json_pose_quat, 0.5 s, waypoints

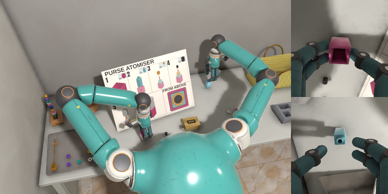R 564 -381 95, 1 0 -100, -100 4 -1, 40, tips 0 -29 145, 12 28 146, -12 28 146. L 330 80 51, 0 0 -100, 98 20 0, 27, tips 0 22 145, 12 -22 147, -12 -22 147. Base. Camera -322 236 1034, 66 -17 -73, -28 -96 -3
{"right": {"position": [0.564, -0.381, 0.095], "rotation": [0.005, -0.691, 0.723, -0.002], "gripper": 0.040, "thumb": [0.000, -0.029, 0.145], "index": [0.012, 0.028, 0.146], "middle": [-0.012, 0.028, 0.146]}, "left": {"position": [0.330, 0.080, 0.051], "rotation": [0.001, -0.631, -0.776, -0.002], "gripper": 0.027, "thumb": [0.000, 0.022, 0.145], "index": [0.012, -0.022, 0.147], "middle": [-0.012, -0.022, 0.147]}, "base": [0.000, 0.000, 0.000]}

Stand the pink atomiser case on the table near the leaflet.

{"right": {"position": [0.564, -0.382, 0.096], "rotation": [0.005, -0.691, 0.723, -0.001]}, "left": {"position": [0.330, 0.080, 0.039], "rotation": [0.006, -0.631, -0.776, -0.002], "gripper": 0.013, "thumb": [0.000, 0.013, 0.142], "index": [0.012, -0.014, 0.145], "middle": [-0.012, -0.014, 0.145]}}
